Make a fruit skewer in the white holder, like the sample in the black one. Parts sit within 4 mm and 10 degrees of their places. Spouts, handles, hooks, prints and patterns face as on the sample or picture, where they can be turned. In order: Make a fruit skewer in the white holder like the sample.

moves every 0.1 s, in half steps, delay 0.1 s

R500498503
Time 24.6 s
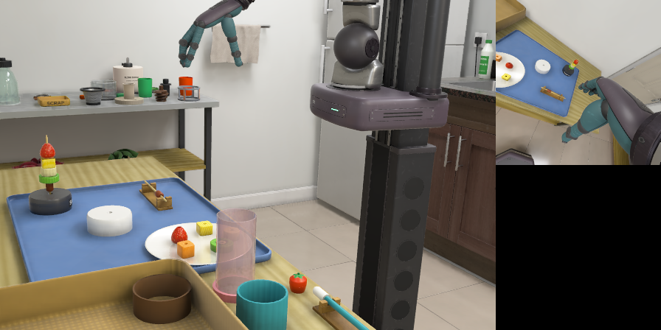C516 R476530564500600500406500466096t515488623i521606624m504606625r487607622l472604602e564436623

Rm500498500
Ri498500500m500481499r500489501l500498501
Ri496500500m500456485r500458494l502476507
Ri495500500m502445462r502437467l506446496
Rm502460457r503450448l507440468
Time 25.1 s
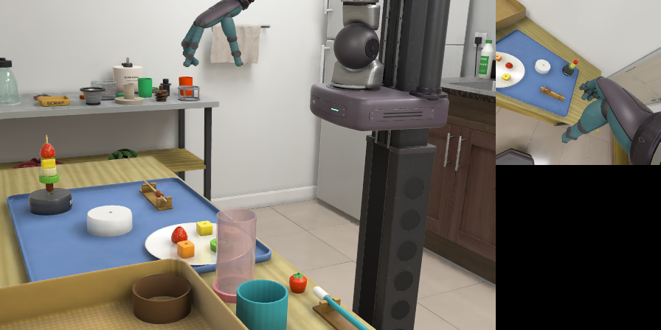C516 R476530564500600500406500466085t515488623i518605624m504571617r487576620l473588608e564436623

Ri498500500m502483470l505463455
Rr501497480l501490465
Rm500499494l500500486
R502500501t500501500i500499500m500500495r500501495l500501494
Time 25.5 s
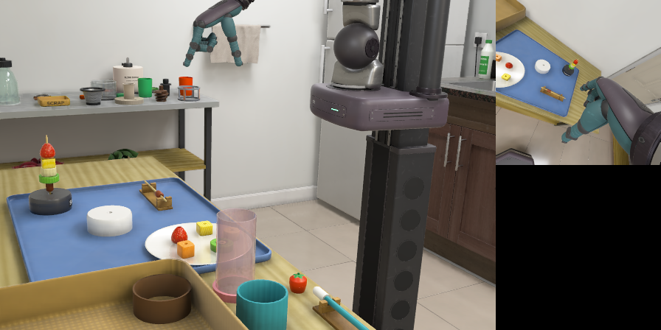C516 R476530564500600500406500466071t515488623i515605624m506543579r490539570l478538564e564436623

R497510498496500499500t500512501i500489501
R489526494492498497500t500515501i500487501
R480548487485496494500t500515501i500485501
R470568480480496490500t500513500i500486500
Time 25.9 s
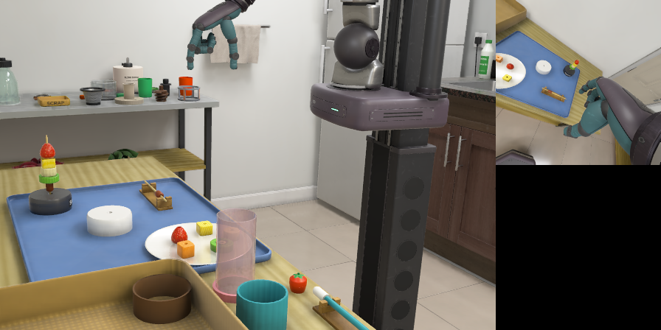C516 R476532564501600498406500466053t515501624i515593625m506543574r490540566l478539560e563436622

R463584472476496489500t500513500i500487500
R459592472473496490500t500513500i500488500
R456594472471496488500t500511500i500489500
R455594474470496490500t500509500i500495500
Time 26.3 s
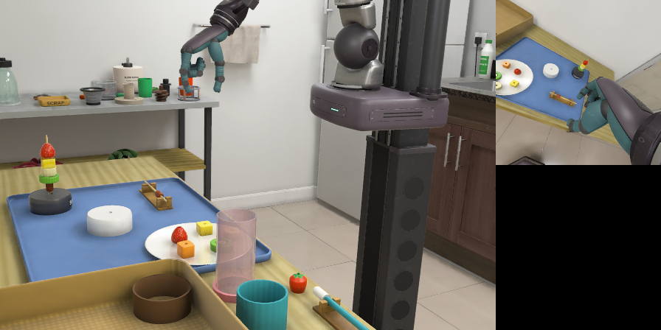C516 R470545558508599486407502463029t515516624i515576625m506543574r490540566l479539560e551438616

R456594472468496489500t500502500i500496500
R457592470468494489500t500502500
R458590469468494489500t500503499i500495499
R458588469468496489500t501513497i501487497m500500498r500500497l500500498
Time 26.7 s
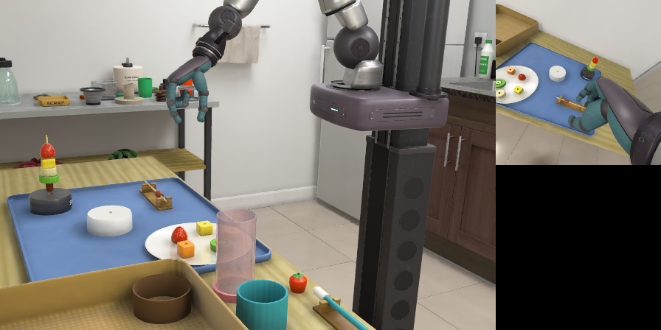C516 R464561553515595471408502460021t515522624i516571625m506543574r490540566l479539560e525445622

R458590469468496489500t500505499i500495499m500501500r500500499l500500499
R458592469468496489500t501510498i501491498m500500498r500501498l501500498
R458594469470496490500t499494502i499507502m500500501r500500502l501500501
R460594470471496488500
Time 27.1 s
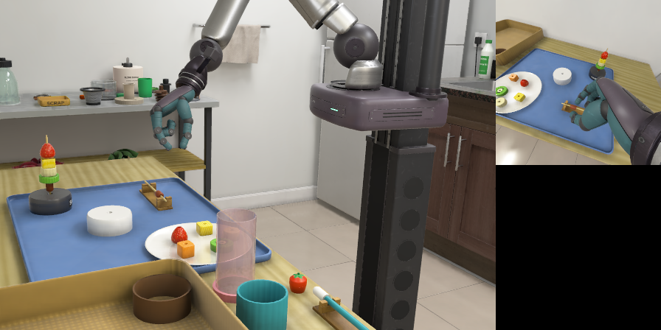C516 R457575547522587457410501457006t516532622i516562623m506543572r490540564l479539558e501465637

R465584474473496490500m500500502
R472570477479496492500
R481548486484498495500
hold
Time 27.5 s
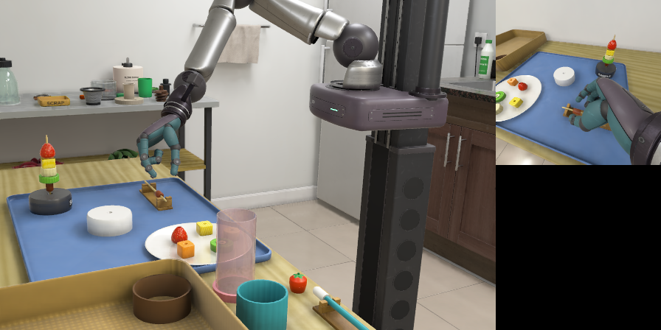C516 R451588543528579446411501455018t515524625i515570626m506543574r490540566l479539559e487490648

R497510498496500499500
hold
hold
hold
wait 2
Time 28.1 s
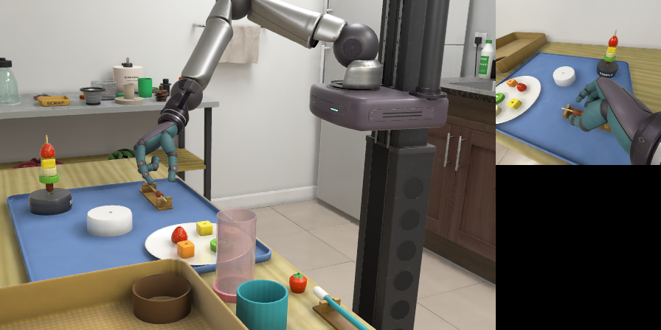C516 R450590542528578444411500455018t515524625i515570626m506543574r490540566l479539559e485498650

R504498501
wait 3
R498510499
R497522498
R495532496500498500500
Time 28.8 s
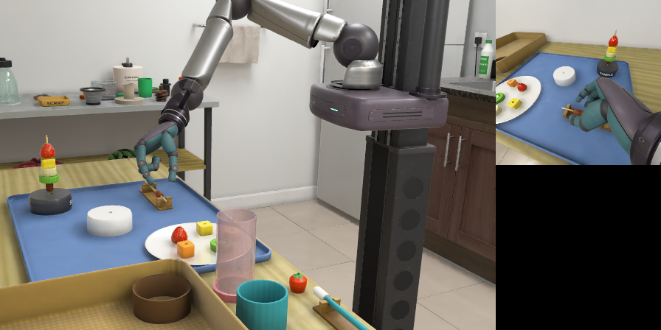C516 R451590542528578444411500455018t515524625i515570626m506543574r490540566l479539559e485498650

R497536498
R498536499
R502532501
R502520501
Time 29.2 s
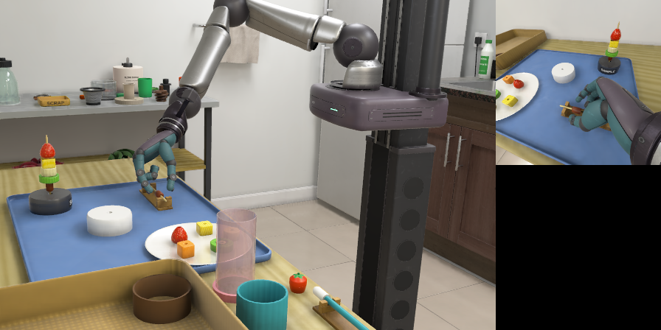C516 R450595541529578444411500454018t515524625i515570626m506543574r490540566l479539559e484503650

hold
hold
hold
hold
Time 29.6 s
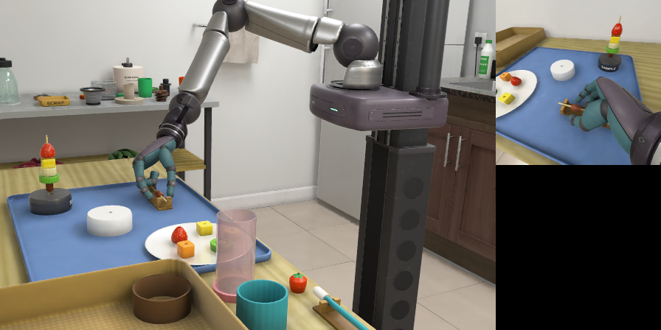C516 R450598541529578444411500454018t515524625i515570626m506543574r490540566l479539559e483506650

Rt500507500i499495500
hold
Rt500506500i500494500
Rt500505500i501494500
Rt500505500i501494500
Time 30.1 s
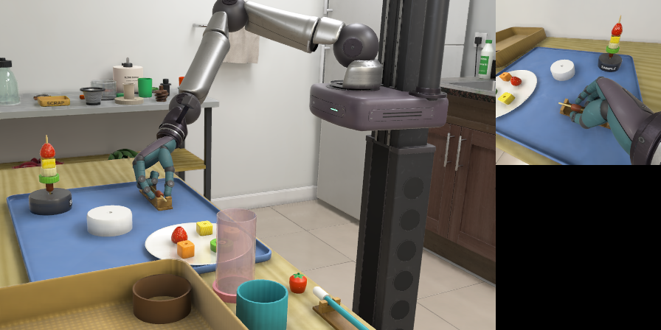C516 R450598541529578444411500454009t515530625i515565626m506543574r490540566l479539559e483506650

Rt500505500i500494500
Ri500498500
Rt501507498i501493498m500500499r500500499
Rt501513495i502487495m500500497r500500497l500500498
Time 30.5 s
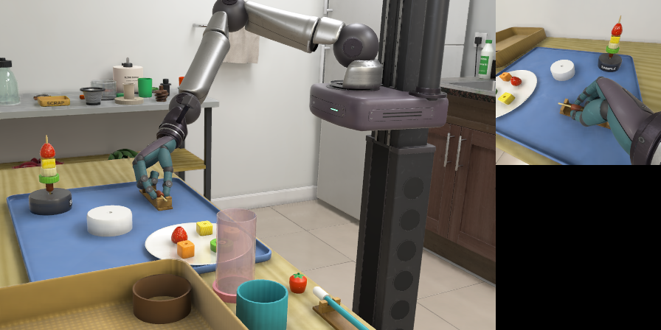C516 R450598541529578444411500454003t515534625i515561626m506543574r490540566l479539559e483506650

Rt502518493i503482493
R500490500503500502500m500500497r500500497l501500497
R501472498506500505500t502518494m500500497r500500497
R499458492516498509500m500500497r500500497l501500498
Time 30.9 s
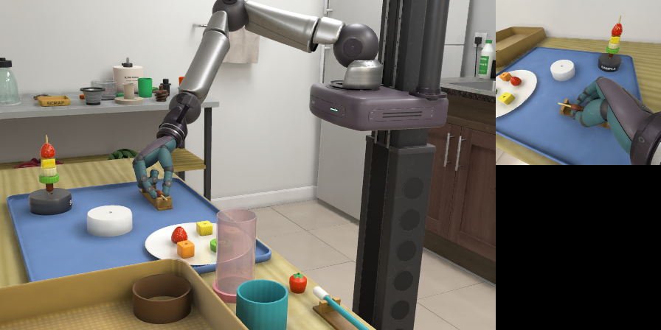C516 R450598541529578445411500454002t515535624i516559625m506544571r490540563l479539557e483505650

R497450480524498515500m500500497r500500497l500500498
R491452468533496520500
R488460459539496524500m500500497r500500497l500500498
R485468454541496526500
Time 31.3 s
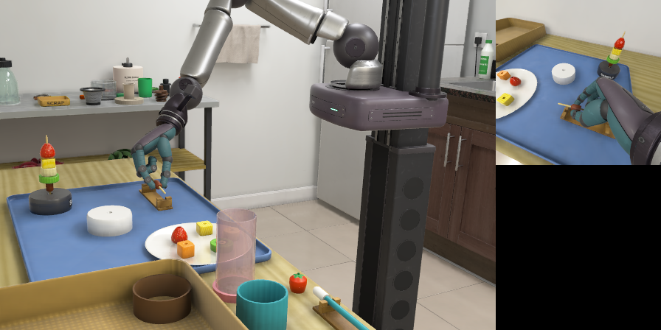C516 R449592539523587456412499453002t515535624i516559625m506544568r491540560l479539554e485490638

R483472450541496528500m500500497r499501498l500501498
R481474448541496528500
R481476448543496530500m500501497l500501499
R481476448543496530500r500501499l500501499
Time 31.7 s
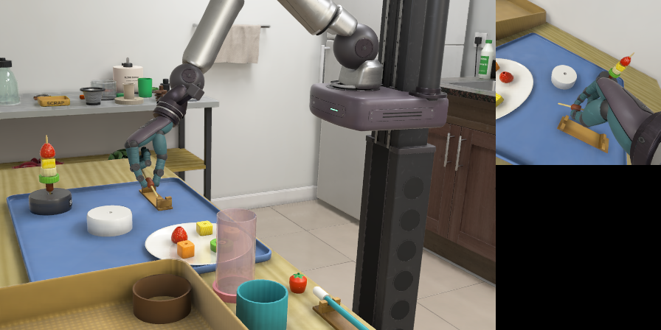C516 R446589532511597477413498450002t515535624i516559625m506544565r490540558l479540552e495473608

R482476447543496530500
R482474447541496528500
R482476447544496528500r500502499l500501499
R482478447544496528500
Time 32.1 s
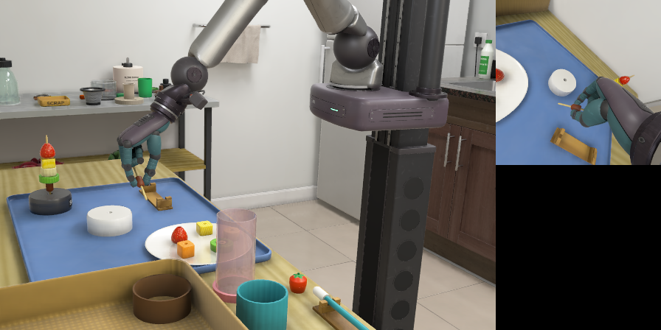C516 R442586524497600500415497448002t515535624i516559625m506545563r490541557l478541551e515469576

R482478447543496530500
R484480448543496530500
R484482448543494530500
R486484449544494528500
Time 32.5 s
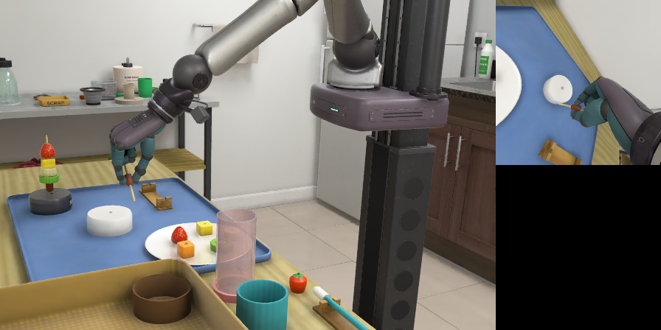C516 R439583517482596522416497445002t515535624i516559625m506545563r490543556l478542551e535481553

R484484448544494528500
R484488451544496528500
R486490452543496530500
R490496457541496528500
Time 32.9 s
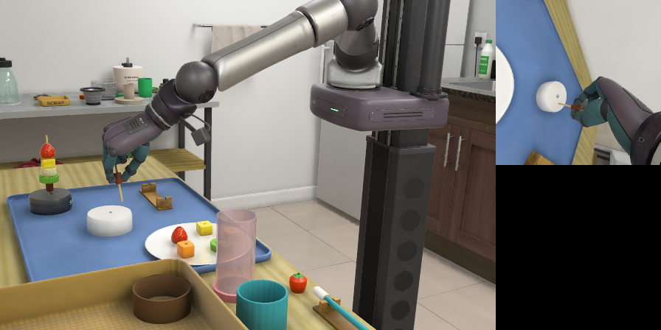C516 R435581509468584543418499442002t515535624i516559625m506545563r490543556l478542551e546499541

R491506466540496527500
R495514476535496524500
R498520486527496518500
R500516493519498512500
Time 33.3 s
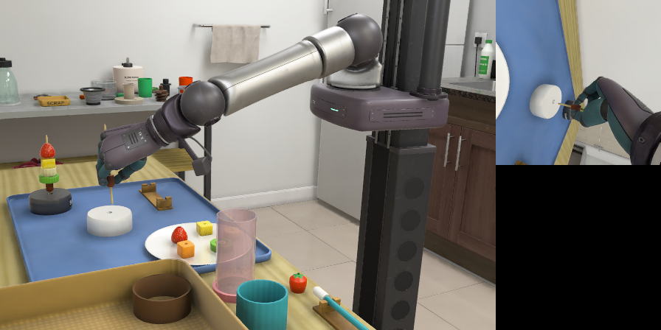C516 R433581504456568558420500440002t515535624i516559625m506545563r490543556l478542551e549515537

R501510498510498507500
hold
hold
hold
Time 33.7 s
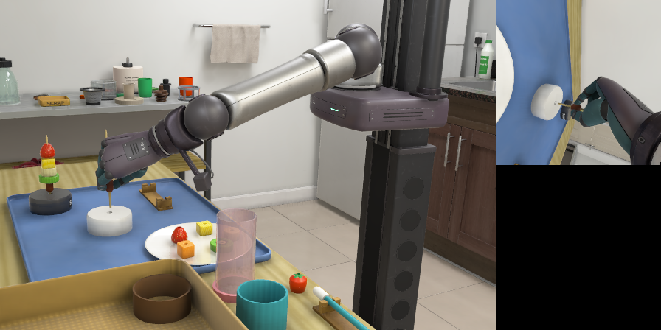C516 R433583503453563562420500439002t515535624i516559625m506545563r490543556l478542551e549521537

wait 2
R501498506
R501496506
R501496506
hold
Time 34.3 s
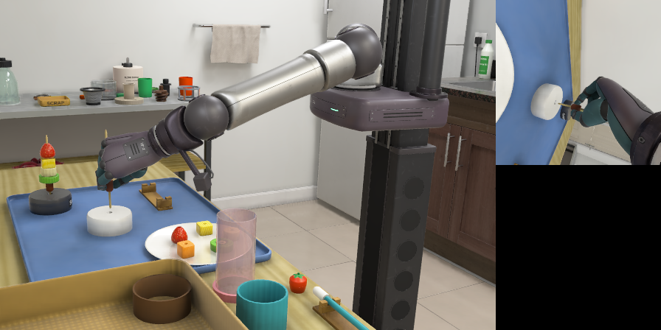C516 R433583504453563562421500439002t515535624i516559625m506545563r490543556l478542551e549521537

hold
R500506503
R499514502
R499522502
R500522503
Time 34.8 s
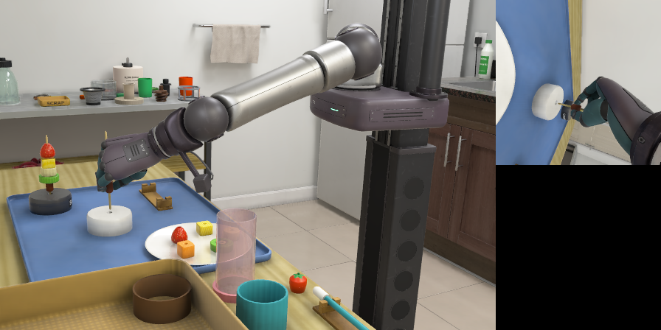C516 R433584504453563562421500439002t515535624i516559625m506545563r490543556l478542551e549522537

R500526503
R502528504
R500532503
R502532504
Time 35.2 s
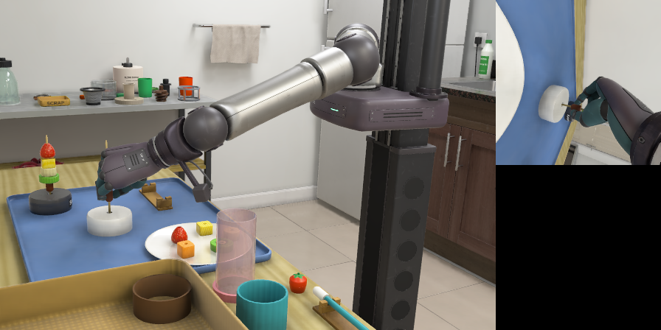C516 R433588504453563562420500439002t515535624i516559625m506545563r490543556l478542551e548525537

R500522503
hold
hold
hold
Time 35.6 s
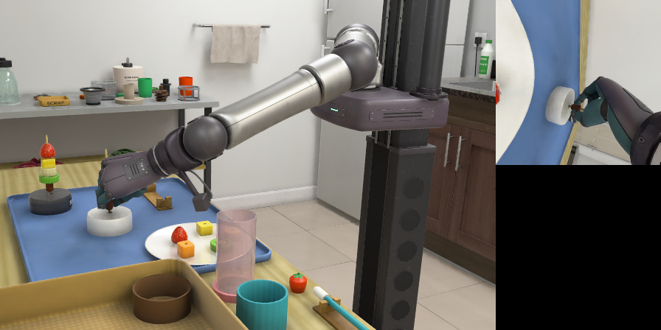C516 R433592504453563562421500439002t515535624i516559625m506545563r490543556l478542551e547528537

hold
Rt501509497i502491497
R503496502t501500500i500499500
Rt500498500i500502500
Rt500496500i499504500
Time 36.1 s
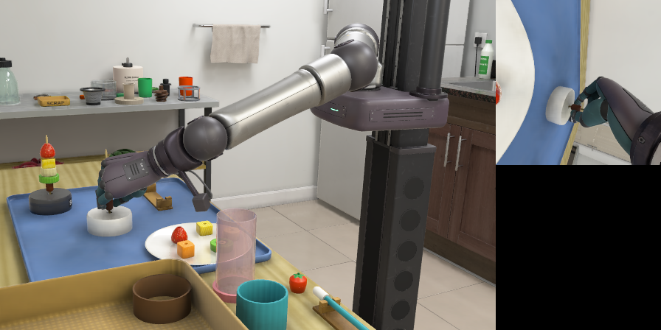C516 R433592504453563562421500439004t515533625i516560626m506545563r490543556l478542551e547528537

Rt500490500i499510500m500500502r500499502l500499501
Rt500490500i499510500m500497504r500497503l501497503
Rt500494500i500506500m500500505r500498506l500499504
Rm500500504r500499504l500499503
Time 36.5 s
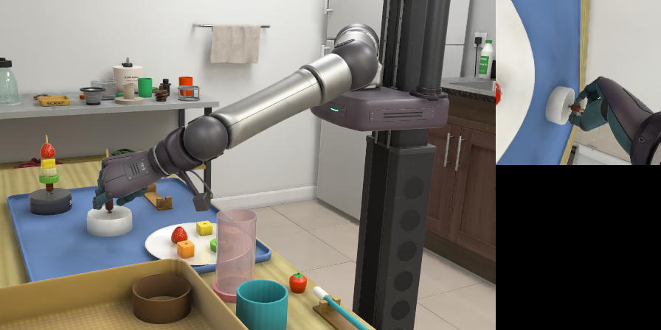C516 R433592504453563562421500439018t515524625i515570626m507543566r490541558l478540553e548527537

Rm500500506l501499505
R502494501t500496500i500504500m500500503r500500502
R506480495497502498500t500490500i500510500m500500502l501500504
R512464487491504496500m500500502r500500502l500500502
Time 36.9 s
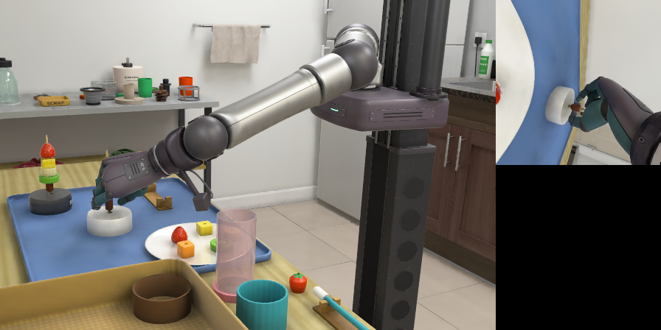C516 R433592504453563562421500439022t515521625i515573626m507543571r490540563l479539558e548527537

R527448478482506491500m500500503r500500502e512456497
R540442470474508488500r500500502
R554454471465510484500r500500502
R562474474460512480500
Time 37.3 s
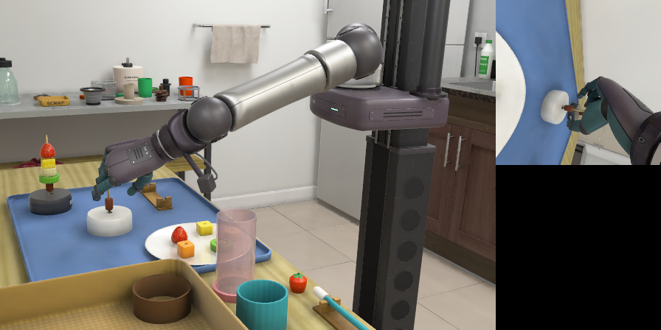C516 R437585500458571557419498442034t515513625i515580626m507544574r490540565l479539560e549521537

R570492477458512479500
R572502481457514478500
R573508482456514479500
R572508484456514479500
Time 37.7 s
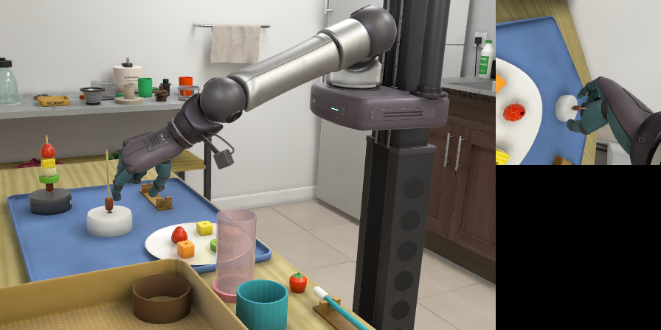C516 R448584495470586541414495449034t515513625i515580626m507544574r490540566l479539560e555511537

R575510484456514479500
R575510484457514478500
R575512484457514478500
R574512485457514478500
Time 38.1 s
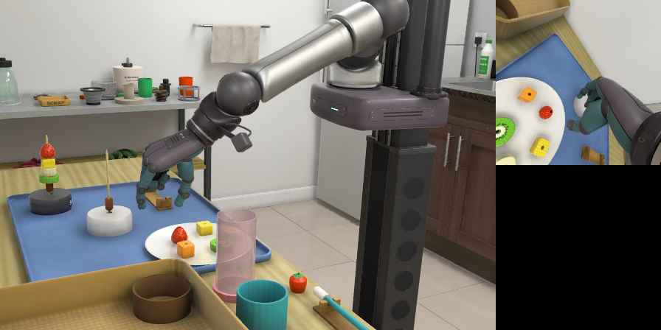C516 R460586491483596521410494457034t515513625i515580626m507544574r490540566l479539560e560502538

R574512485456514479500
R574512485454514478500
R572512484454514478500
R572512484457512478500
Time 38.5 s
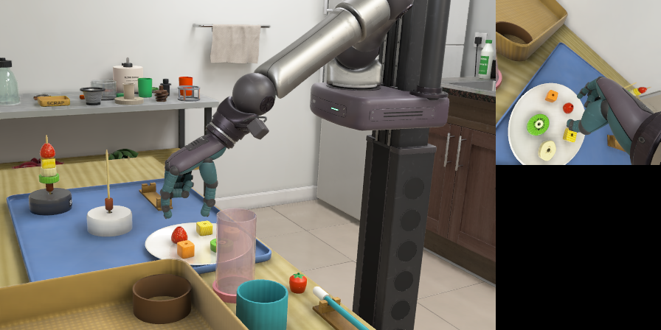C516 R470589488494600501407494464034t515513625i515580626m507544574r490540566l479539560e563493541

R568514486458512479500
R564512488462512481500
R554510491468510483500
R540506493476508489500
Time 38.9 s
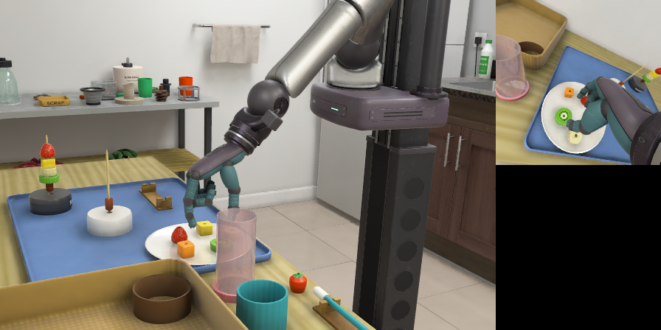C516 R483591484505597475404498472034t515513625i515580626m507544574r490540566l479539560e560484545

R525502496485504494500
hold
hold
hold
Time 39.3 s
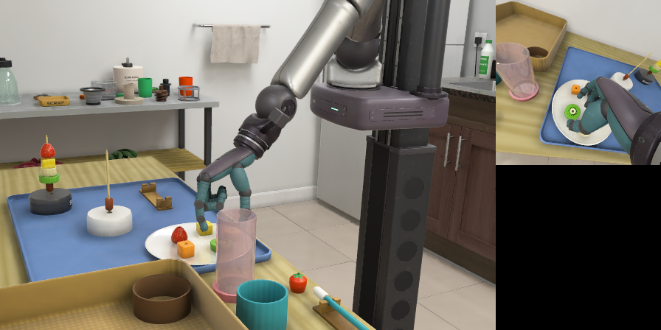C516 R487592483508594467403500475034t515513625i515580626m507544574r490540566l479539560e555480548

hold
R499512502
R497526500
R496536502
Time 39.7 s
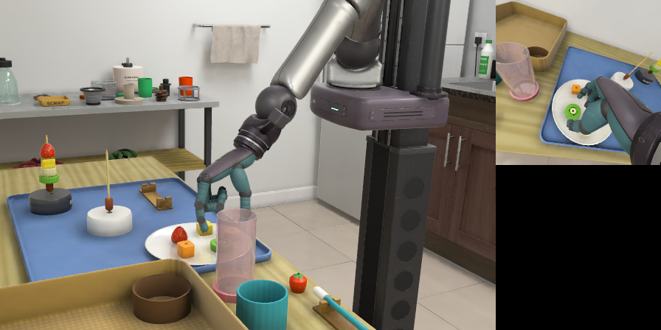C516 R487593483508594467403500475034t515513625i515580626m507544574r490540566l479539560e555480548

R498536503
R500534503
R500530503
R502520501
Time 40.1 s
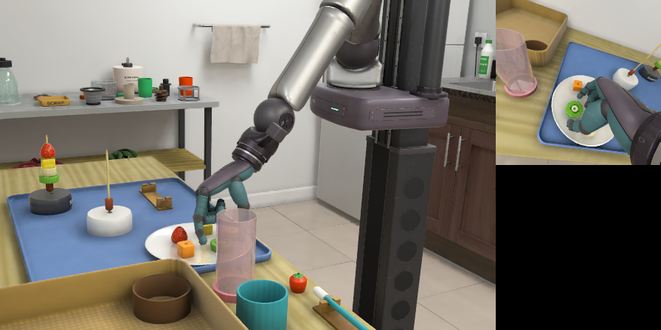C516 R486599483508594467403500475034t515513625i515580626m507544574r490540566l479539560e552483546

R502510501
hold
hold
Rt500505500i500495500
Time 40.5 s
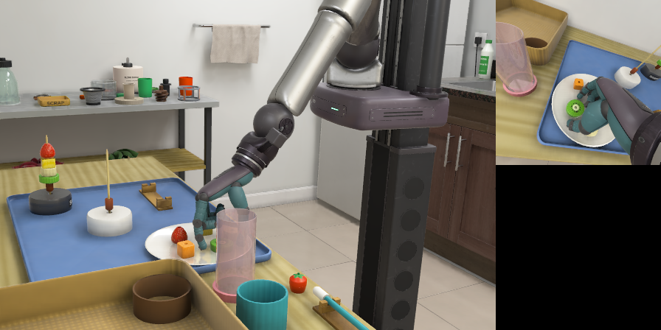C516 R486600482509594467403500475034t515513625i515580626m507544574r490540566l479539560e551485546

hold
R502502504500500500500i500495500
Rt500505500i500494500
Ri500494500
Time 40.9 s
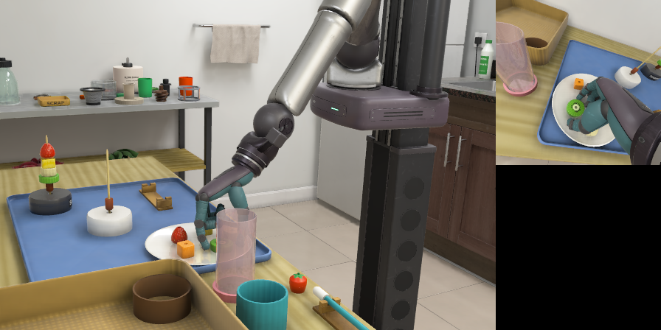C516 R486600482509594467403500475030t515515625i515576626m507544574r490540566l479539560e551485546

Rt500505500i500494500
Rt500505500i500493500
Rt500506500i500493500
Rt499504499i500495498
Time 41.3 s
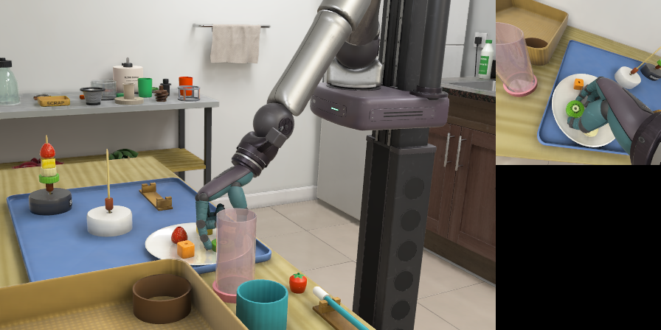C516 R486600482509594467403500475024t516518625i515570626m507544574r490540566l479539560e551485546

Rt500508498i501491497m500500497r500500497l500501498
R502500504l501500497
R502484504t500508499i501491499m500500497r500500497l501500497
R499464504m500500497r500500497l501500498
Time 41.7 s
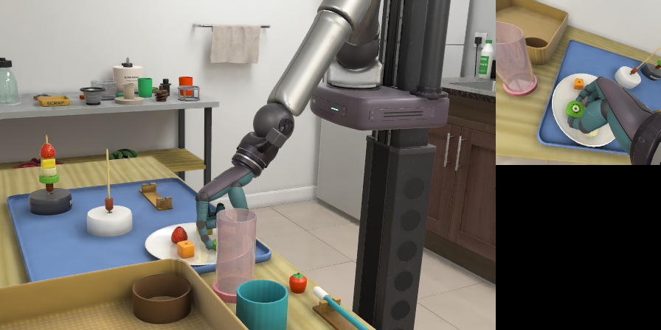C516 R486600482509594467403500475022t516519624i515568625m507544571r490540563l479539557e551485546

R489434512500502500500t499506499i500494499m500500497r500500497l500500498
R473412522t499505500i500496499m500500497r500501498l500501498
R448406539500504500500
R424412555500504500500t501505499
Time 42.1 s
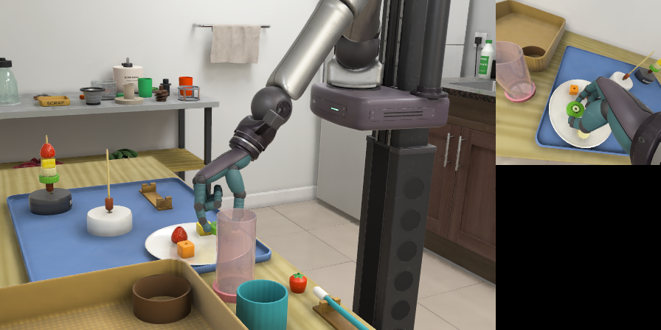C516 R484591484509594467403500475021t515520625i515568626m507544568r490541560l479540555e552480548

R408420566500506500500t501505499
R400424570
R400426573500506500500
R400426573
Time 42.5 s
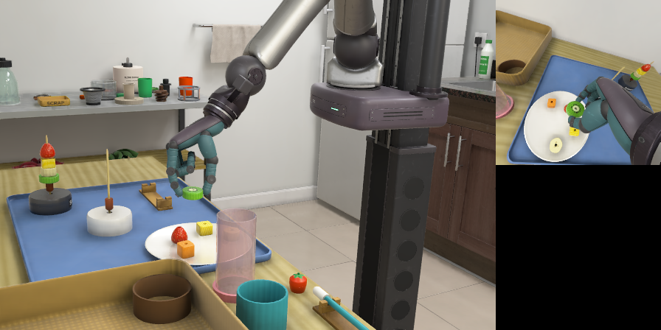C516 R470578494508594467402500478021t515520624i515568626m507544567r491541560l479540554e545470556

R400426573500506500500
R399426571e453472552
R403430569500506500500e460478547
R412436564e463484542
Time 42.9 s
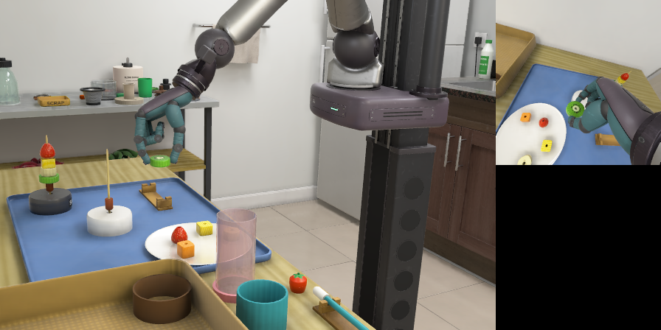C516 R454567505507594467402500481021t515520624i515568626m507544567r491541560l479540554e536464566

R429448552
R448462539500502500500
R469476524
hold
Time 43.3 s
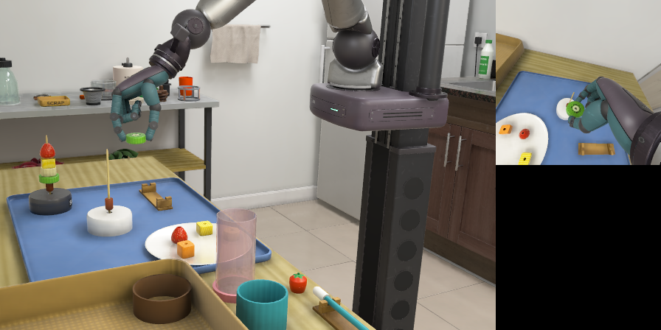C516 R443560512506594467402501483021t515520624i515568626m507544567r491541560l479540554e530461572

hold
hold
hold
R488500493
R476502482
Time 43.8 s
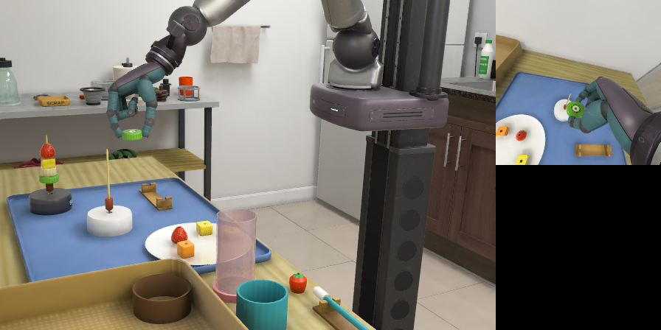C516 R441559513506594467401501483021t515520624i515568626m507544567r491541560l479540554e529461573

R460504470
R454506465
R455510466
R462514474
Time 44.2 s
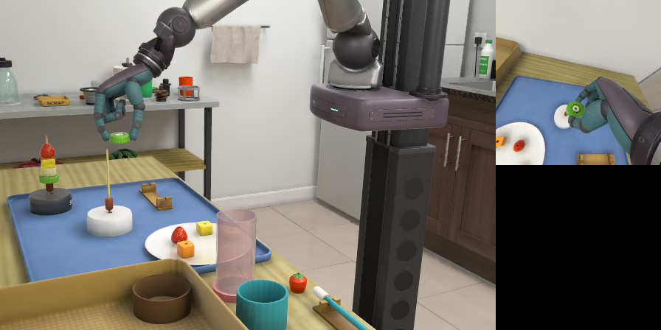C516 R436559509506594467401501483021t515520624i515568626m507544567r491541560l479540554e527466570

R476516485
R488518493
R497518498
R500520500
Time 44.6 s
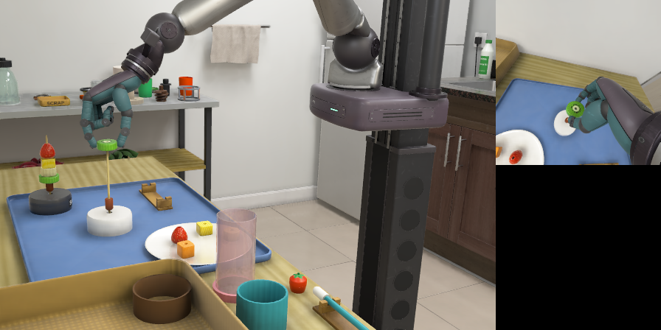C516 R431562505506594467401501483021t515520624i515568626m507544567r491541560l479540554e523471567

hold
hold
hold
hold
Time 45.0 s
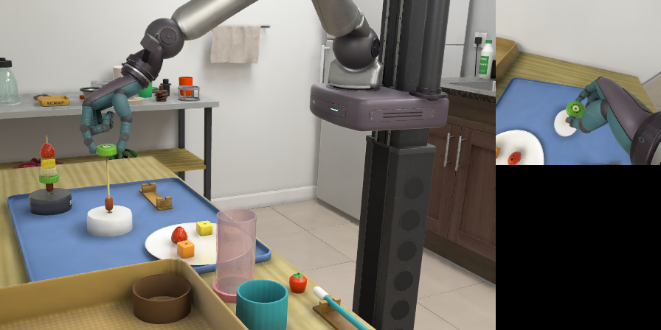C516 R431565505506594467401501483021t515520624i515568625m507544567r491541560l479540554e522472566

hold
R502518504
R503536502
R503562502
R502578501
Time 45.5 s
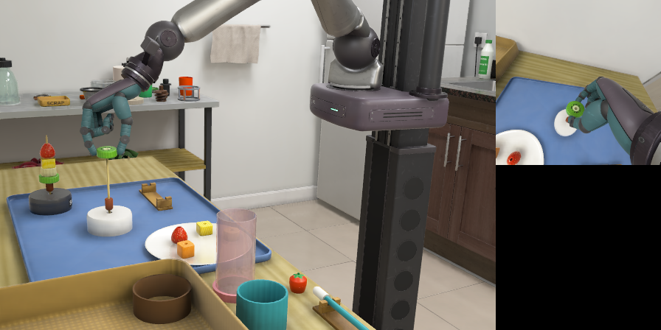C516 R431567505506594467401500483020t516520624i515568625m507544567r491541560l479540554e522473566

R502590501
R502590501
R503580502t499505499i501494499m500500501
R502564504m499500500
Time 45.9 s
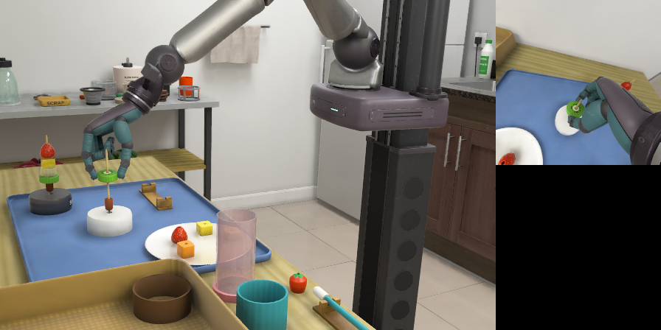C516 R431579505506594467401501483020t516520624i515568625m507544567r491541560l479540554e517479565

R502540504r499501499
hold
Rm500501499l500500499
hold
